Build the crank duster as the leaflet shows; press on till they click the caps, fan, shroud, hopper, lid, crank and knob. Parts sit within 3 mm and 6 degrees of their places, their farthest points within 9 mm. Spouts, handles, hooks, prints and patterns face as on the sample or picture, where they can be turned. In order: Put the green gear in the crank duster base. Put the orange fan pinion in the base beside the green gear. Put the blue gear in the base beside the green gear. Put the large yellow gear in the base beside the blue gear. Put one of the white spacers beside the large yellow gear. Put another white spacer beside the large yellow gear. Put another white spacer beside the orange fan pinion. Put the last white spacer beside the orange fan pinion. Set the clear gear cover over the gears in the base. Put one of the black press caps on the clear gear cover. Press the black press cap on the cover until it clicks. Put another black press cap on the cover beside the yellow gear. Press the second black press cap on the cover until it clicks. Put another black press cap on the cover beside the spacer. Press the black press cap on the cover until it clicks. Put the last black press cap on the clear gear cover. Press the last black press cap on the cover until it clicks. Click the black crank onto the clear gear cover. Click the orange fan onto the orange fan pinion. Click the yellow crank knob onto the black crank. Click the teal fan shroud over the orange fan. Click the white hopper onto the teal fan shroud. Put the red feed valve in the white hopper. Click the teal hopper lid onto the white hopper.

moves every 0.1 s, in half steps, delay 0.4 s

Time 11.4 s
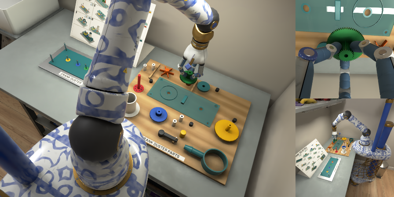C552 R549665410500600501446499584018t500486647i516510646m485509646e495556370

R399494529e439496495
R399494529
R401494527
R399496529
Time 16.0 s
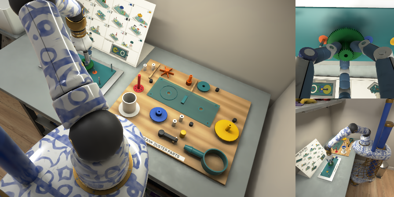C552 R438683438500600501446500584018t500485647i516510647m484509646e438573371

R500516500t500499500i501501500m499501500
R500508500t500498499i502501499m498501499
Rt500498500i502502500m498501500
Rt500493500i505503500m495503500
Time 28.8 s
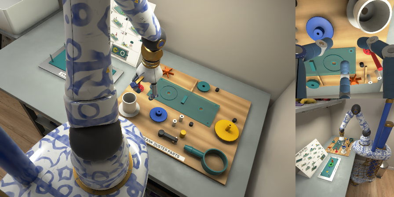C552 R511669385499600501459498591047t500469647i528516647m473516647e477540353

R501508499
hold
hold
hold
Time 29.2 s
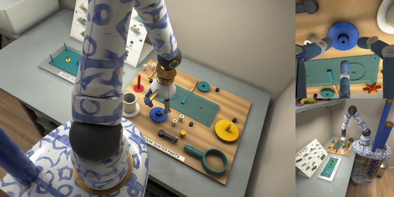C552 R522679377500600501461499592047t500469647i528516647m473516647e488544358

R501514501t500504500i496498500m503498500
R501526501t500506500i494497500m505497500
R501530501t500506500
R501530501t500506500i494497500m505497500
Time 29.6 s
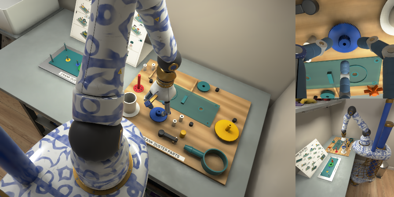C552 R522680377500600501461499592047t500469647i528516647m473516647e489545359

R501522501t500506500i494496500m505497500
R500512500t500506500i494496500m505497500
Rt500506499i494496499m505497499
Rt500506499i494496499m505497499
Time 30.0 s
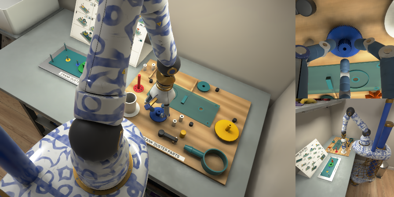C552 R522686377500600501462500592036t500475647i523513647m477514647e492548362

R500500500t500506500i494497500m504497500
Rt500499500i499500500m504498500
R500498500t500503498i495497497m503498498
R499482501t500505497i493496496m505497497
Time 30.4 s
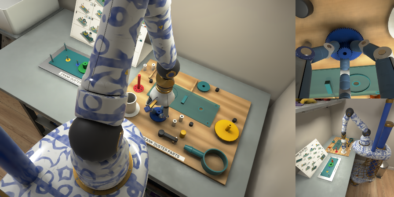C552 R522688377500600501462499592021t500482647i516509647m483510646e495550363

R496462504t500504498i495497497m503499498
R484438510i496497498
R473422518
R456422532m504498498e421464460
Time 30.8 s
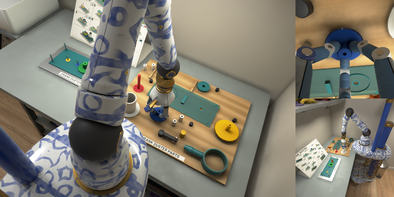C552 R522688377500600501461499592018t500483647i514508647m484509647e495550363

R442434543t500504498i495496497e424474465
R427448554m505497498
R422464557
R417478561500500500500
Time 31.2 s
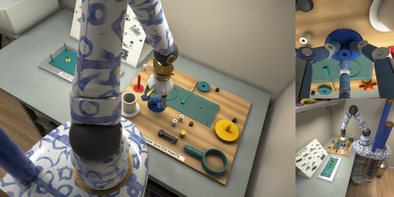C552 R518673380500600501461499592018t500484646i514508647m484509646e484542356

R415488561
R415496561e449516511
R415500561e449522517
R415506561e453526518
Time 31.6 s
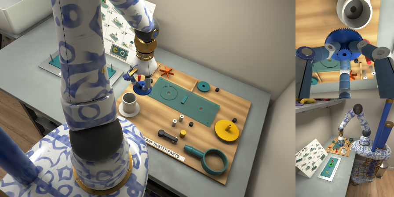C552 R502663392500600501461499592018t500484646i514508647m484509646e470538350

R416510560i495497498m504498498
R415510561
R417510561
R416512560m504497498
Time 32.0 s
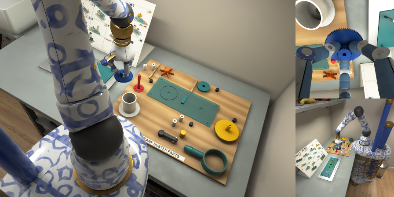C552 R482662406500600500461500592018t500484646i514508647m484509646e458542352

R415512561i495496497e456544524
R416512563
R416514563
R416512563
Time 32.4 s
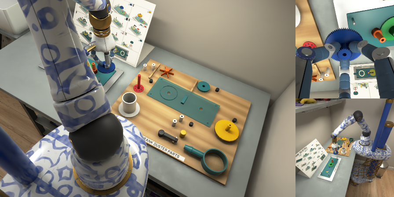C552 R463665419500600500461500592018t500484646i514508647m484509646e449549357

R417512561
R423520556
R436528549e477564525
R463534531
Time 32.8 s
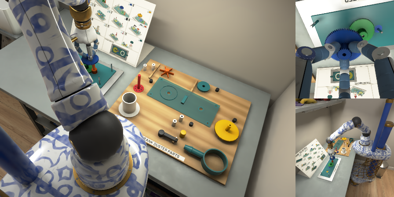C552 R444668432500600500461500592017t500484646i514508646m484509646e440560363

R484538513
R499524504
R501508501t500503499i497497499m503499499
hold
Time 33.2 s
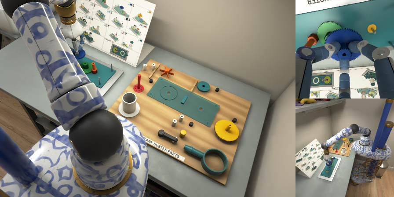C552 R428673443500600500461500592017t500484646i514508646m484509646e434574369

hold
hold
hold
R500508500503500500500
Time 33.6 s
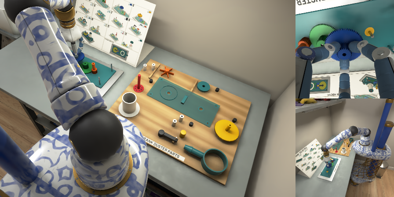C552 R427677444499600500461500592018t500483646i514508647m484509646e433579371

R499516499
R500516497
R501512499
R500512500
R500510500
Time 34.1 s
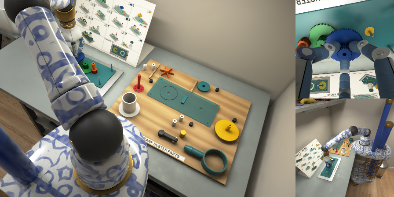C552 R427678444499600501461498592018t500483646i515508647m484509646e433579371

hold
hold
R500500500
hold
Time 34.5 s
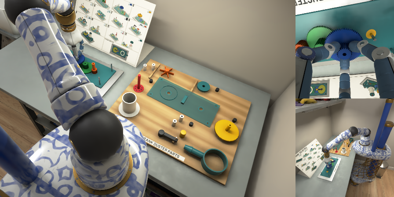C552 R427681444499600502461498592018t500483646i515508647m484509646e433580371

R500502500t500503499i497498498m502498499
R500514500t500501500i499499500m501499500
R500526500t500499500i501500500m499500500
R501526501t500499500i501501500m499501500
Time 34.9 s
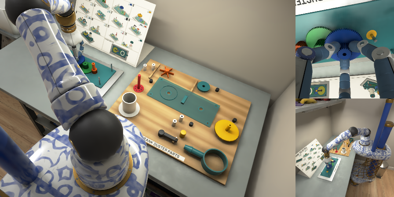C552 R427682444499600502461498592018t500483646i515508647m484509646e433580371

R501516501t500498500i502501500m498501500
R500508500t500498500i502502500m498502500
Rt500495500i505503500m496503500
Rm498502500
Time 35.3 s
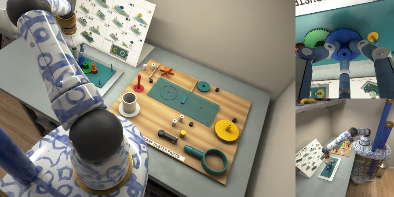C552 R427685444499600501461498592019t500482647i515508647m484509647e433582372

hold
R501494499i502501499m499500500
R504476499t500494499i505504499m494503500
R510456496t500493500i506504500m493503500
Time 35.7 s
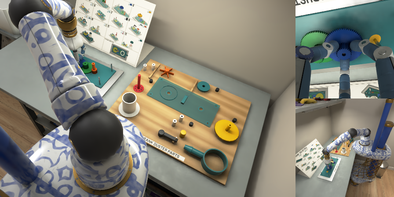C552 R427688444499600502461498592026t500479647i518510647m481511646e433584373

R526436486
R545426475
R565434464m499501500e519432470
R580450458
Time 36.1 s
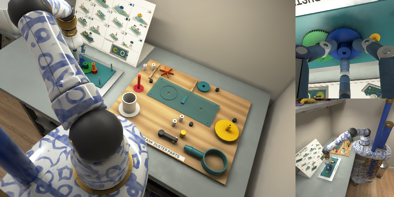C552 R427685444499600502461498592033t500475647i522512646m479512646e433582372

R587464454499502499500
R591476453
R594484450
R594492450497502500500e534464486
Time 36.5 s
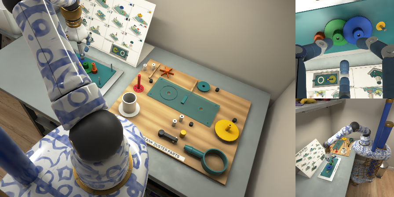C552 R436671439499600502461497592045t500470647i526515647m474515646e437568367

R594496450
R592500451499502499500
R594502450
R591502450499502499500
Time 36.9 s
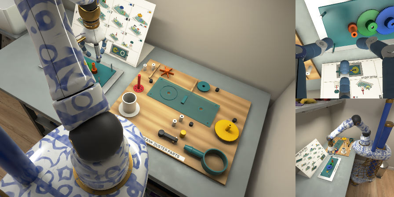C552 R456665429499600503462497592045t500469647i526515647m474515647e445556362

R590502451e541484496
R591502453499502499500e541488499
R592502451e545490500
R592502451499502499500e547490499
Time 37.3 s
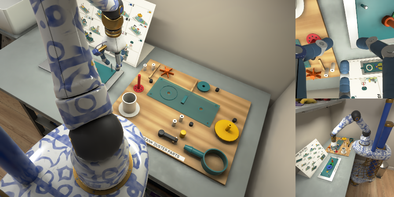C552 R478665418499600502463498593045t500469647i526515647m473515647e455549360

R591502450e550494499
R591500453500502500500e551496500
R592502451
R592502451499502499500
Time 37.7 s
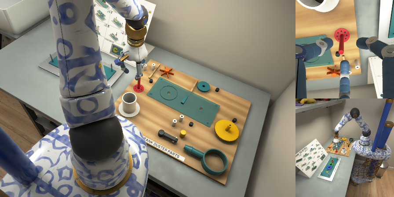C552 R498666408500600502465498593045t500469647i526515647m473515647e465546359

R590502451
R591502450499502499500
R592502451e552510505
R594502453500502500500e552514505
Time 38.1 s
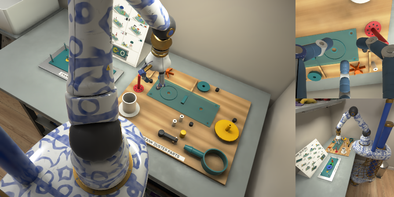C552 R519666397500600502466498594045t500469647i526515647m473515647e477544359

R591502453
R592502451499502499500
R592500451499502499500
R591502453
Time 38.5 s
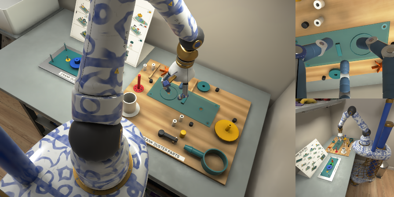C552 R540667386500600501467499594045t500469647i526515647m474515647e490545359

R592502451500502497500e559524495
R591504450e559528495
R590508451500502500500e562532492
R584514457
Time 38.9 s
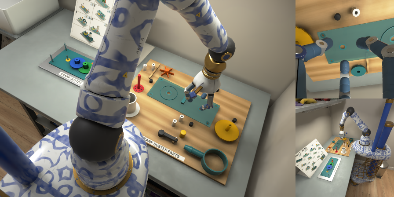C552 R560667376499600501468499595045t500469647i526515647m474515647e503549359

R558526471
R530532485
R510522493
hold
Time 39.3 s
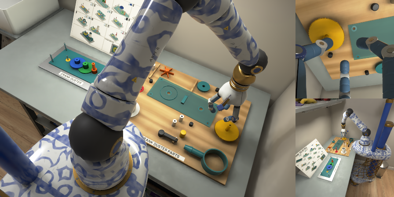C552 R581668365500600501469499595045t500469647i526515647m473515647e518555357

hold
hold
hold
hold
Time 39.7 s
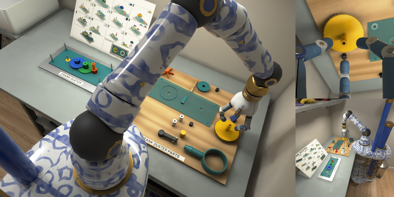C552 R590674361499600501469499595045t500469647i526515647m473515647e526561357

R500512500t500506500i495497500m504498500
R501528501500500497500
R501536501t500506500i495497500m504498500
R500538500t500506500i495497500m504498500
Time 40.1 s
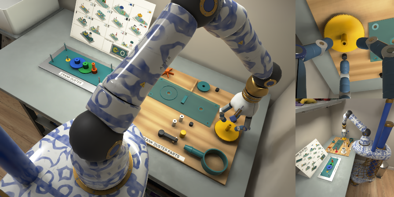C552 R590674361500600501469499595045t500469647i526515647m473515647e526561356

R499534499t500506500i495497500m504498500
R500526500t500506500i495497500m504497500
R500516500t500506500i495497500m504497500
R500510500t500506500i495497500m504497500
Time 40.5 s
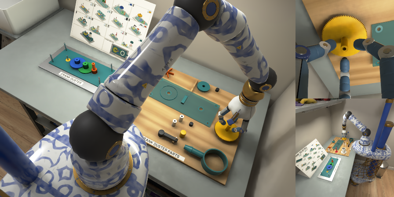C552 R590680361501600501470499595034t500476647i522512647m477513647e528564357

Rt500506500i495497500m504498500
Rt500506500i495497500m505498500
R500500500t500506499i494497499m505498500
Rt500501499i499499499m505497500
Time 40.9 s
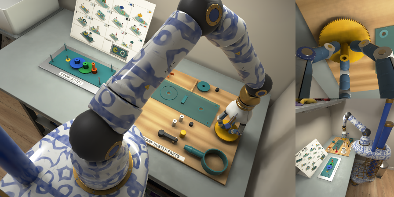C552 R590686361501600501470499595021t500484647i516509647m482510647e530567358

R499498501m505497500
R494482503t500504498i495496497m503498498
R484464507t500507497i492495496m503498497e474478505
R460454519t500506498i492496497m502499498
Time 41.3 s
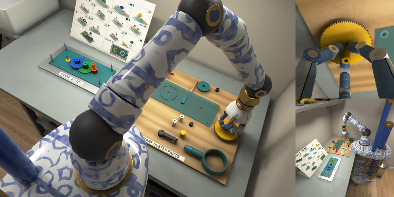C552 R590686361501600501470499595010t500489647i512507648m487508647e530567358

R435452533i494496497m503498498
R418460542m504498498
R410470546t500505498i494495497m505497498
R406476547i493495496m505497497e426466511
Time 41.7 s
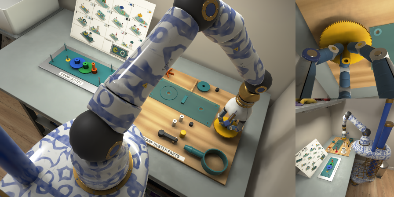C552 R587681362501600501470499595009t500489647i511507647m488507646e527565358

R406478547e426472511
R406478547i494496497m504498498
R408478546500502503500i493495497m505498498
R406478547i494496497m504498498
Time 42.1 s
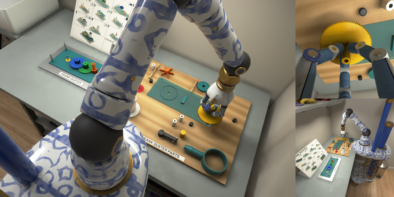C552 R569673372502600501469499595009t500490647i511507647m488507647e512554359

R405478549t500504498
R406478547t500505498e432484494
R408478546i493495497m505497498e434488492
R408480549i493495496e441490488
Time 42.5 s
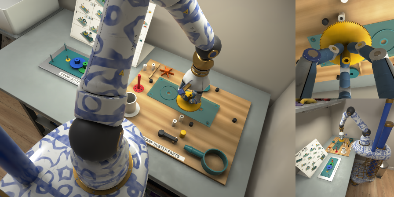C552 R547668382501600501470499595009t500490647i511507647m488507646e496547360

R408478549e444490485
R406478547e446492485
R406478547e449496485
R409480547e452500488
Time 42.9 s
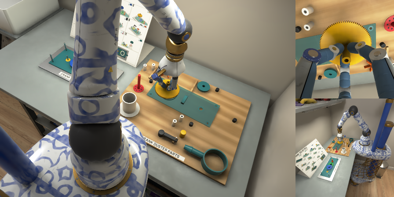C552 R526663392501600501470499596009t500490647i511507647m488507646e481543358

R415484544e458502494
R435500533
R459516521
R482514510
